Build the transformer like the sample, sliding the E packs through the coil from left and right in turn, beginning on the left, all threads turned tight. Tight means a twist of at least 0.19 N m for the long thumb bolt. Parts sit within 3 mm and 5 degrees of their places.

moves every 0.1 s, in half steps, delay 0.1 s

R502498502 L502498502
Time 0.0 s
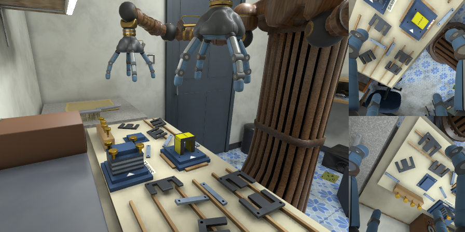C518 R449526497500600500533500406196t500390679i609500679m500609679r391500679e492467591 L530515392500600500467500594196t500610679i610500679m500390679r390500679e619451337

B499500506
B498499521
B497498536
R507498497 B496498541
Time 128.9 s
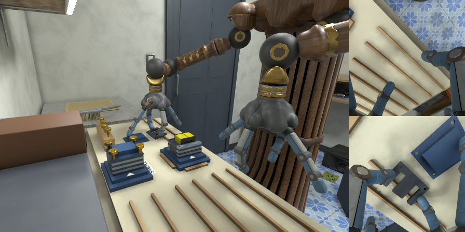C518 R482584467501600500447501584075t500454679i629500671m501548679r370500670e494522570 L560567368500600500587500549088t500554679i646500658m500446679r354500657e656468335

R502498502i492500505r505500503 L508480491
R502496502 L517486473
R502492502 L527496456
R502486502i498500501r503500501 L523508466
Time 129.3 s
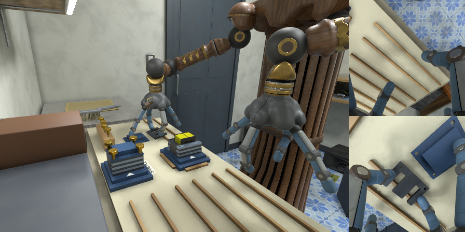C518 R482584467501600500446501584075t500454679i622500675m501548679r375500673e494521570 L564565362500600500587500549088t500554679i646500658m500446679r354500657e662467335

R502480502 L514516482
R503474496500496500500i499500500r503500501
R509464485498488500500r505500502
R526452458496470499500i498500500r505500502e483470462
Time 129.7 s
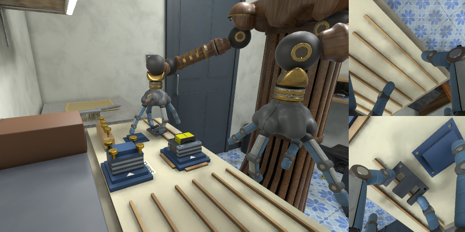C518 R482579465501600499443501582075t500454679i620500675m501548679r379500675e493519569 L565567359500600500587500549088t500554679i646500658m500446679r354500657e663469335

R544444429494452499500i497500501r505500502e477462439 L502498502
R553440413492440498500i496500501e480462425 Le492496500
R557440407490436498500e483460417
R559444405490434500500e488462412
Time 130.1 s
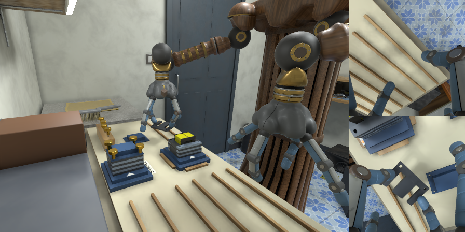C518 R493566447503600495414505551075t500454679i616500677m501548679r384500676e488510554 L565567359500600500587500549088t500554679i646500658m500446679r354500657e663467335

R561454404488434500500e495468411
R562464400485432501500e503478411
R562476398485430503500e509486410
R565488396485428503500e513488409
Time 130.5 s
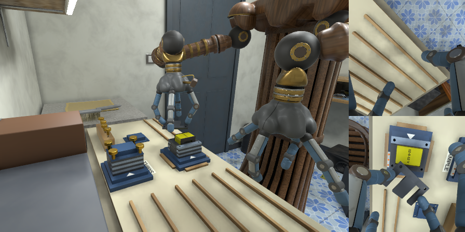C518 R509558421507599488400506492075t500454679i615500677m501548679r384500677e489505534 L565567359500600500587500549088t500554679i646500658m500446679r354500657e663467335

R562498398485430505500e519492412
R552516412485442505500e522504427 L502498502
R539534434487456504500e520512447
R523540468491476502500
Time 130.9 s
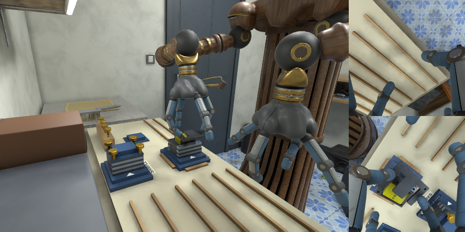C518 R519562403510598483411502455075t500454679i616500677m501548679r384500677e493504518 L565567359500600500587500549088t500554679i646500658m500446679r354500657e663468335

R507536493496492501500
R499522504
hold
hold
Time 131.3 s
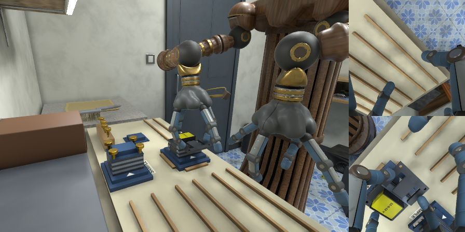C518 R520568402510598482413500452075t500454679i616500677m501548679r384500677e494507517 L565567359500600500587500549088t500554679i646500658m500446679r354500657e663468335

hold
R501502506500500502500
R497506514
R489502524500500502500
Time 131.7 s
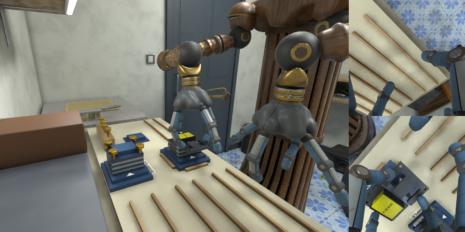C518 R519569404509598482413500452075t500454679i616500677m501548679r384500677e494508518 L565567359500600500587500549088t500554679i646500658m500446679r354500657e663468335

R483498533
R480498539
R480498541e489498535
R483498537
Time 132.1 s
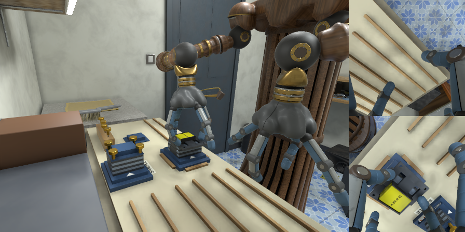C518 R515569410509598482413499452075t500454679i616500677m500548679r384500677e492508526 L565567359500600500587500549088t500554679i646500658m500446679r354500657e663468335

R486498530m500459479
R493498517t500520491i508500497m500468486r493500497
Rt500505497i516500491m499489495r483500491
Rt500494500i522500487m499504499r478500487
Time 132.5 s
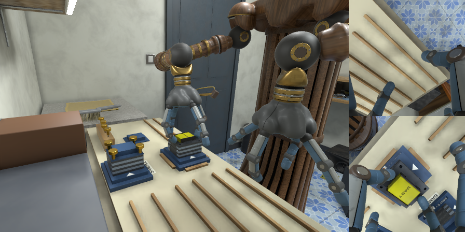C518 R513569414509598482412499452075t500453678i626500671m500548679r373500671e491509530 L565567359500600500587500549088t500554679i646500658m500446679r354500657e663468335

Rt500492501m499506500
R501496504t500492501i513500491m500508500r485500488
Rt500497501i510500492m500505501r491500492
Rm500501500
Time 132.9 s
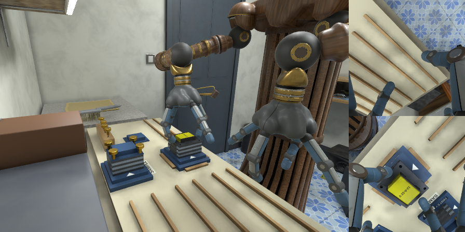C518 R513569414509598482412499452089t500445679i642500661m500554679r357500659e491508530 L565567359500600500587500549088t500554679i646500658m500446679r354500657e663468335

Rt500501500
Ri501500499m500499500
hold
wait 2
R501482504500498500500
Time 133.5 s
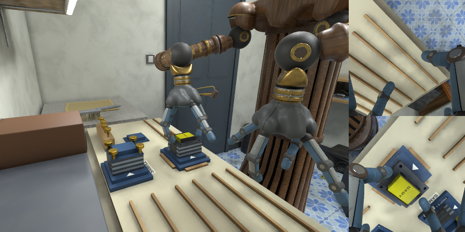C518 R513569414509598482412499452088t500446679i646500658m500554679r354500657e491508530 L565567359500600500587500549088t500554679i646500658m500446679r354500657e663468335

R494466509500496502500
R468458527499486504500
R442462546501474506500e483466535
R418476564500464508500e482468552
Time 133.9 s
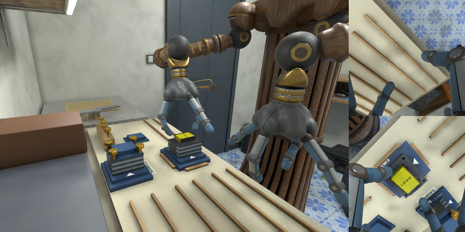C518 R506561419508598483419496442088t500446679i646500658m500554679r354500657e488503535 L565567359500600500587500549088t500554679i646500658m500446679r354500657e663468335

R406490574502458511500e486478562
R402498575502456511500e489480557
R404498575504456511500e491480555
R404500575504456511500e494480554
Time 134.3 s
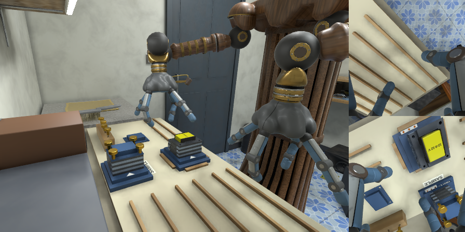C518 R485560435505599486443492418088t500446679i646500658m500554679r354500657e485499549 L565567359500600500587500549088t500554679i646500658m500446679r354500657e663468335

R404502575504456511500e495482546
R402506575504456511500e498484544
R404512573504456509500e499486538
R406520574504458509500e500492533
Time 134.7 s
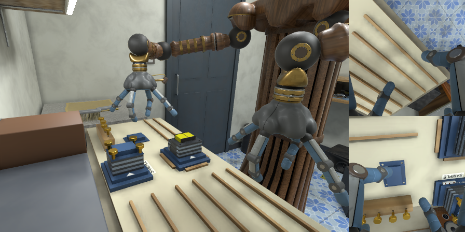C518 R460563453502600491478491403088t500446679i646500658m500554679r354500657e485495560 L565567359500600500587500549088t500554679i646500658m500446679r354500657e663468335

R406524574504458509500e501498527
R404526573504456509500e502496523
R407528572504456509500e501496516
R407530572506458509500e500500508
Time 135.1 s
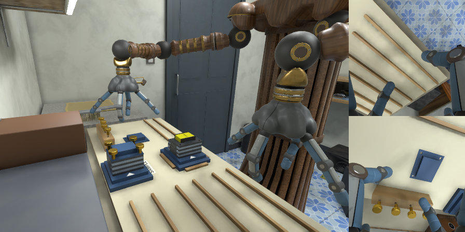C518 R439569469499600494512494401088t500446679i646500658m500554679r354500657e485494567 L565567359500600500587500549088t500554679i646500658m500446679r354500657e663468335

R409530572506458509500e501500506
R413532569505460507500e500500500
R423532561505466507500
R450532537503478505500
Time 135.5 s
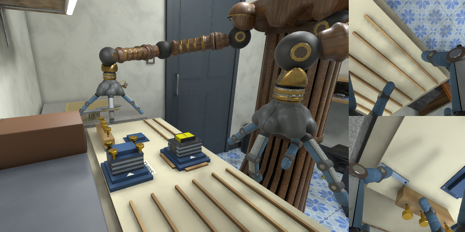C518 R422576481497600497538498407088t500446679i646500658m500554679r354500657e485494569 L565567359500600500587500549088t500554679i646500658m500446679r354500657e663468335

R481532517503490505500
R497520506
hold
hold
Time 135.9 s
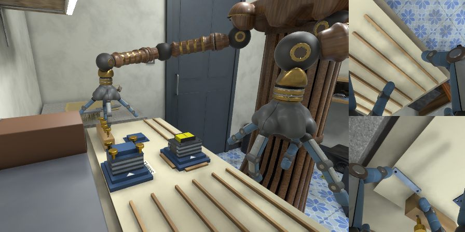C518 R419580484495600498542500409088t500446679i646500658m500554679r354500657e486496568 L565567359500600500587500549088t500554679i646500658m500446679r354500657e663468335

hold
hold
R502500498
R504500499
hold
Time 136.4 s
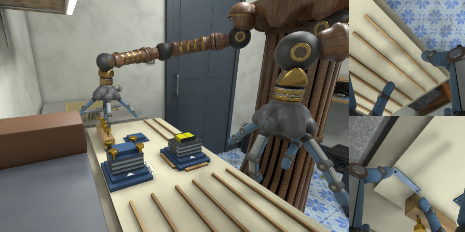C518 R419580483495600498542500409088t500446679i646500658m500554679r354500657e486496568 L565567359500600500587500549088t500554679i646500658m500446679r354500657e663468335

hold
hold
R502510502497500504500
R504524501495500507500
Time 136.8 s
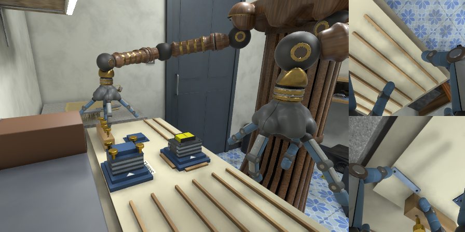C518 R419581483494600497542500409088t500446679i646500658m500554679r354500657e486497568 L565567359500600500587500549088t500554679i646500658m500446679r354500657e663468335

R504528503497500507500
R501522504
R502512502
hold
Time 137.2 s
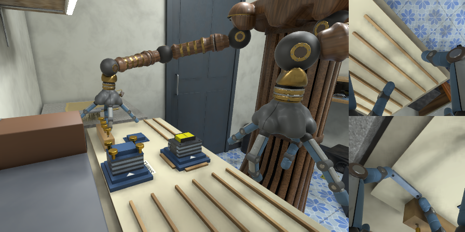C518 R419586483491600496542500409088t500446679i646500658m500554679r354500657e487500570 L565567359500600500587500549088t500554679i646500658m500446679r354500657e663468335

R502498500
Rt500503500m500498500
Rt500509500m500492500
Rt500512500m500488500
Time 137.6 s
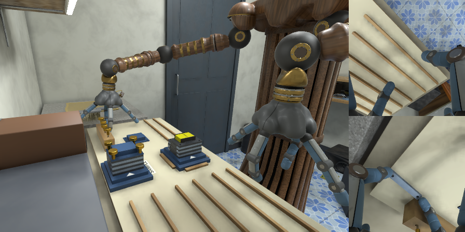C518 R419586483491599496542500409079t500452679i646500658m500550679r354500657e487500570 L565567359500600500587500549088t500554679i646500658m500446679r354500657e663468335

Rt500511500m500488500
Rt500503498i499500501m500494498r501500501
Rt500508496i493500506m500487495r504500504
Rt500512494m500481492r507500506
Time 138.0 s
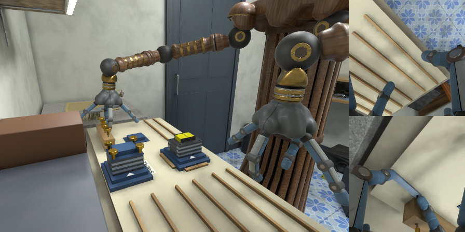C518 R420586483491599496542500409075t500454679i644500659m500548679r355500658e487500570 L565567359500600500587500549088t500554679i646500658m500446679r354500657e663468335

Ri492500506r508500506
Ri492500506r508500506
Ri492500506m500481494r508500506
Ri492500505r508500505
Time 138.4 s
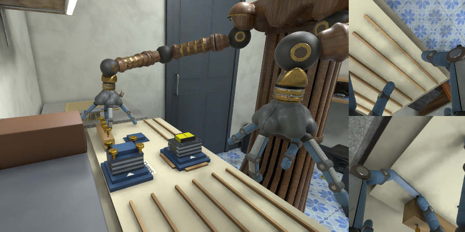C518 R420586483491599496542500409075t500454678i634500667m500548679r365500666e487500570 L565567359500600500587500549088t500554679i646500658m500446679r354500657e663468335

Ri492500505r508500505
Ri492500505r508500505
R502498502i492500505r508500505
R502496502i491500505r508500505
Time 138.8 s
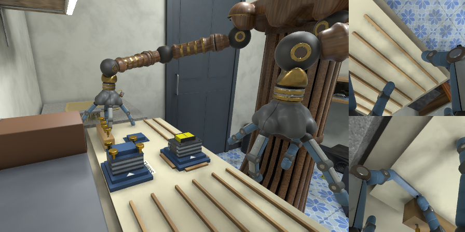C518 R420586483491599496542500409075t500454678i624500673m500548679r375500672e487500570 L565567359500600500587500549088t500554679i646500658m500446679r354500657e663468335

R502492502i494500503r509500504
R502486502e497486495
R502482502i497500501r505500502e497486495
R502474502i497500501
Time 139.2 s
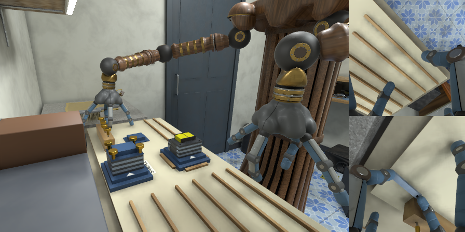C518 R420584483491599496542500409075t500454678i618500676m500549679r384500676e486498571 L565567359500600500587500549088t500554679i646500658m500446679r354500657e663468335

R502462500500498500500
R509438496500494500500
R523422488500488498500
R548428473500476498500e491464492
